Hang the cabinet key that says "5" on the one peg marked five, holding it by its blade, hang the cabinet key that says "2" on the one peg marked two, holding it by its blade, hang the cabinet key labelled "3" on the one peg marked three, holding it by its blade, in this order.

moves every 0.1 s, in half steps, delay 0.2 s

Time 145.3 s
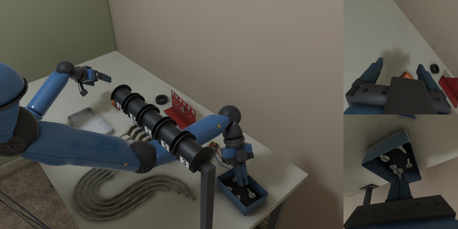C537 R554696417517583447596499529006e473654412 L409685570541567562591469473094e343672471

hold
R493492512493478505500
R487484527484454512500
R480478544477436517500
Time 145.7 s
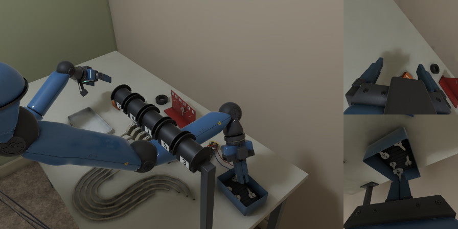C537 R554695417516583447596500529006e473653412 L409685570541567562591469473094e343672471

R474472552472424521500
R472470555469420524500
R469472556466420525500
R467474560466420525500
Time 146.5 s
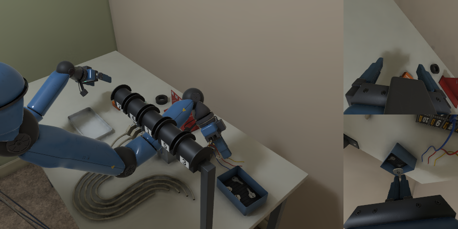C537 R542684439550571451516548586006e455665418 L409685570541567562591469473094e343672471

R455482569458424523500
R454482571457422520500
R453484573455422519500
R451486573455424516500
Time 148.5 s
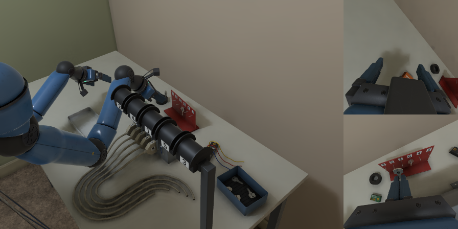C537 R485681523555576535546507412006e429668433 L409685570541567562591469473094e343672471

R499500502500496500500
R500500500
R500500500
hold
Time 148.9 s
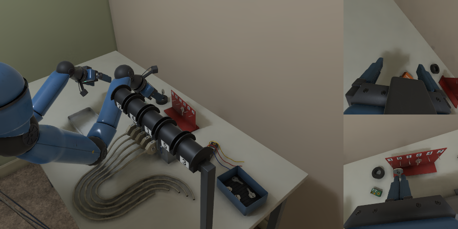C537 R483682526552576538555504417006e429667433 L409685570541567562591469473094e343672471

hold
R512512507499500502500
R523528512498500504500
R527538517497500505500
R527544517498500504500
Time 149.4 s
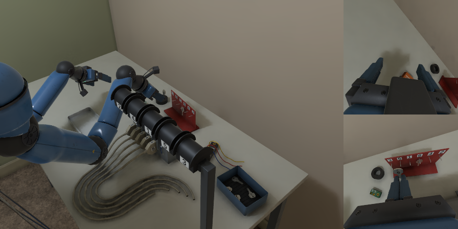C537 R485684527551577537555503417006e429667434 L409685570541567562591469473094e343672471

R521546512499500502500
R511542508499500502500
R504534505
R500526500
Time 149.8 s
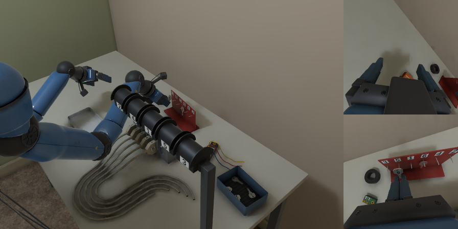C537 R490694530549579536555503417006e432664436 L409685570541567562591469473094e343672471

R498520499
R500514500
R500508500
hold
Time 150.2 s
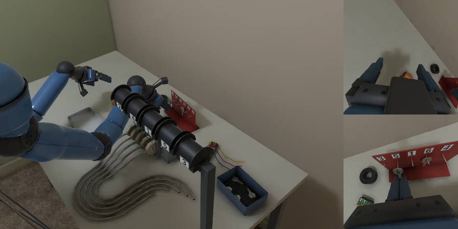C537 R490700531549579536555503417006e432664436 L409685570541567562591469473094e343672471

R498500499
hold
hold
hold
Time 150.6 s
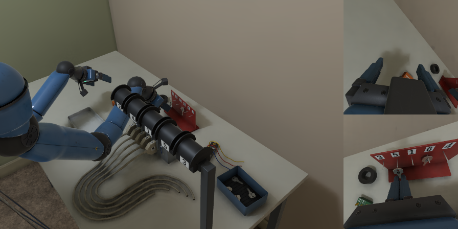C537 R490701531549579536555503417006e432664436 L409685570541567562591469473094e343672471

hold
R502498501
hold
R502498501
hold
R504500502
R508502502
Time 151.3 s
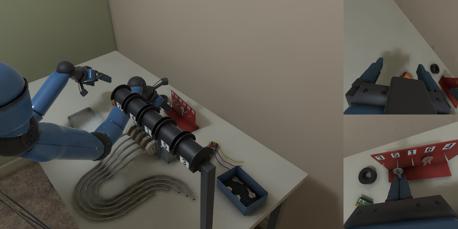C537 R490701531549579536555504417006e433664436 L409685570541567562591469473094e343672471

R511502504501500498500
R514502508503500495500
R518504510505500491500
R519504511506500489500
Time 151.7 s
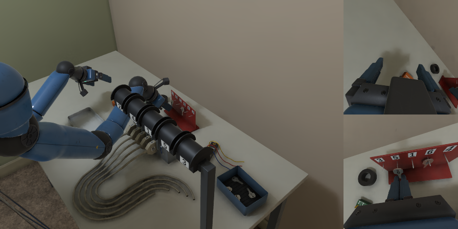C537 R492701532550579536555503417006e433663437 L409685570541567562591469473094e343672471

R512502507505500491500
hold
hold
hold
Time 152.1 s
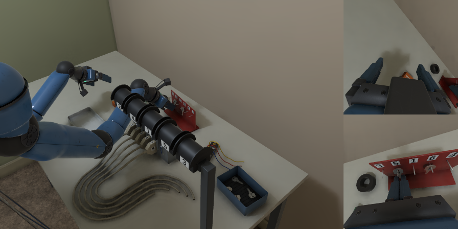C537 R495702534555574539555503417006e434663437 L409685570541567562591469473094e343672471

R498498499500500500510
R500498500500500500508
R500500500
hold
hold
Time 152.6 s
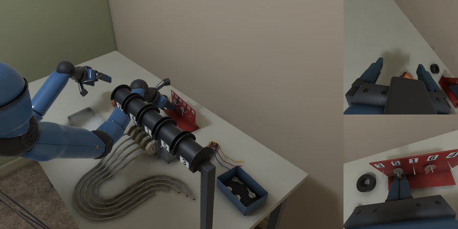C537 R495702534555574539556503417006e433663437 L409685570541567562591469473094e343672471

hold
hold
hold
hold
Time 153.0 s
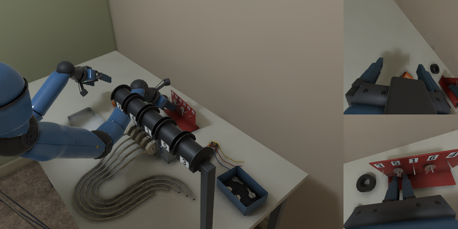C537 R495702534555574539556503417014e433663437 L409685570541567562591469473094e343672471

hold
hold
hold
hold
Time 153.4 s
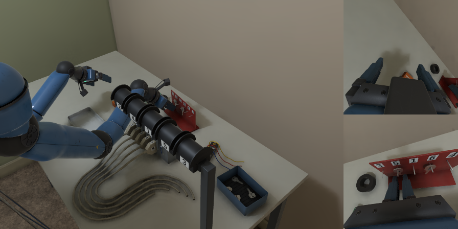C537 R495702534555574539556503417014e433663437 L409685570541567562591469473094e343672471

hold
hold
R493496496
R487490491
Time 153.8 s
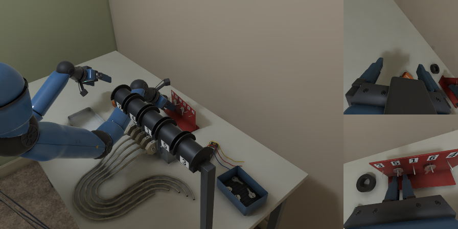C537 R495702534555574539556503417014e433663437 L409685570541567562591469473094e343672471

R485474485
R488456480502504501500
R497444469507518504500
R510444453511536506500
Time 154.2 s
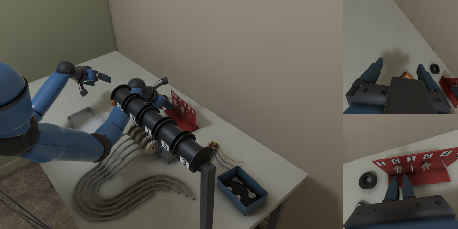C537 R493698531555574539555503417014e432665435 L409685570541567562591469473094e343672471

R523446437519558508500
R531450423527574508500
R536458413533580507500
R542464407537580504500
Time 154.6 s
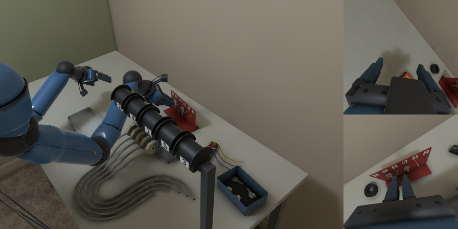C537 R496686520562573528525516404014e431667433 L409685570541567562591469473094e343672471

R545470409538578502500
R545474409538578501500
R547480410540578497500
R546486411542578494500
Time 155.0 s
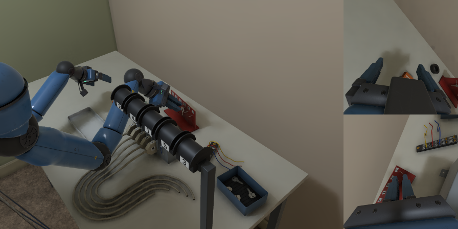C537 R504678500571570508468542415014e432669429 L409685570541567562591469473094e343672471

R548490412542576491500
R547494414542574489500
R546498416545572488500
R545502418544572486500
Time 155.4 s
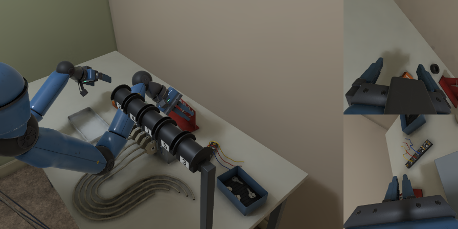C537 R515675481573567488434566463014e436670425 L409685570541567562591469473094e343672471

R546504420544572483500
R545508422545572481500
R544512424545572481500
R542516427546570479500
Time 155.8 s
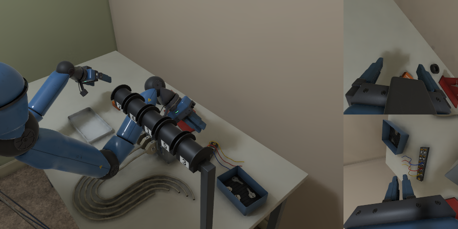C537 R525676463570566472439575525014e440671421 L409685570541567562591469473094e343672471

R541518429544570478500
R538520430544570478500
R537522432542572477500
R536524435539572478500
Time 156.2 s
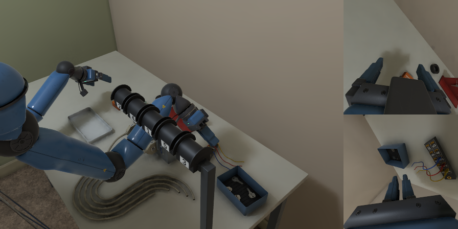C537 R535680446561567458478565573014e446670418 L409685570541567562591469473094e343672471

R534524439539574478500
R531526439538574477500
R530526441535574478500
R527528446534576480500
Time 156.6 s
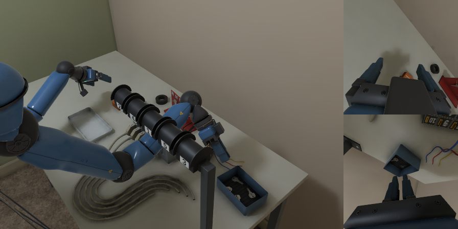C537 R543686430544573448541535584014e456666414 L409685570541567562591469473094e343672471

R523528449531578481500
R521528450528576481500
R518524459524566486500
R512518470516552491500
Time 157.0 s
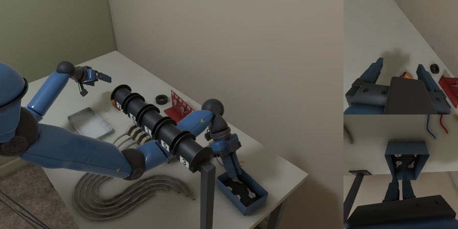C537 R548692420527580446582511557014e464662412 L409685570541567562591469473094e343672471

R506512481510534494500
R503506490506520497500
R500502496503510499500
hold
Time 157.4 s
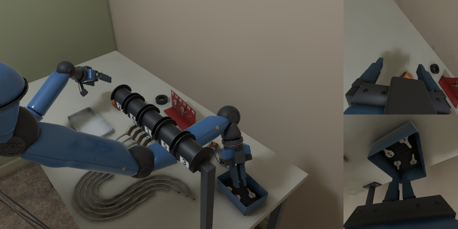C537 R551696414513585448597500524014e472656410 L409685570541567562591469473094e343672471

R500500500
R500500500501500498500
hold
R500498500500500500500
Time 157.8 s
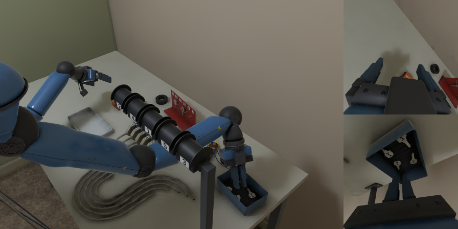C537 R551696414512585448597500523014e472656410 L409685570541567562591469473094e343672471

hold
R500502500
R502514496
R502526492
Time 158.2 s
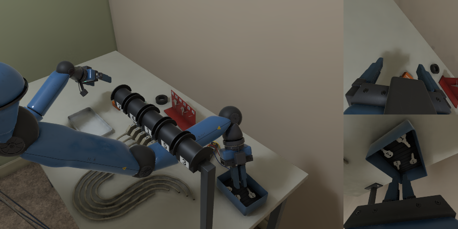C537 R551696414512585448597500523014e472656410 L409685570541567562591469473094e343672471

R504538489
R507544488
R504542489
R503536490
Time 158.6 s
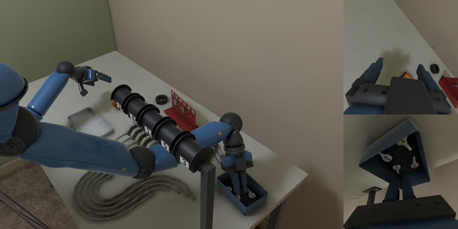C537 R552704412512585448597500523014e472656408 L409685570541567562591469473094e343672471

R503524495
R501512498
R504508502
R507506504
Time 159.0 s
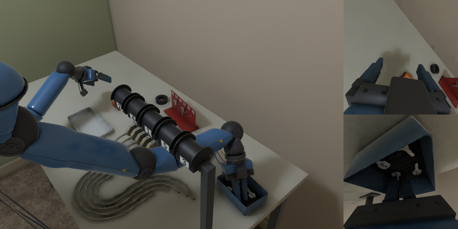C537 R552709410512585448597500523014e473656408 L409685570541567562591469473094e343672471

R510506508
R510508508
R509508505
R509506505
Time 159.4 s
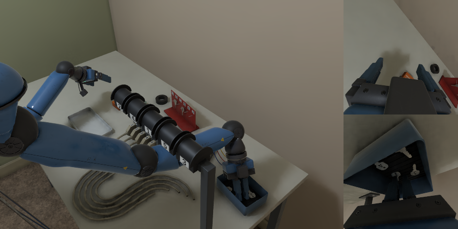C537 R554709411512585448597500523015e474655409 L409685570541567562591469473094e343672471

R507502504
R503496499
R500494491
R496492482
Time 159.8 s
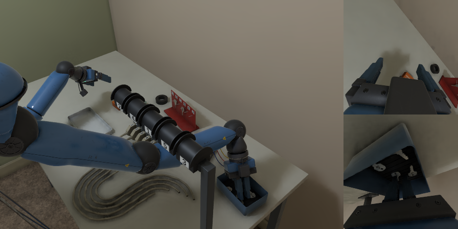C537 R555709412512585448597500523014e476652410 L409685570541567562591469473094e343672471

R493494476
R494496478
R498498487
R500498496
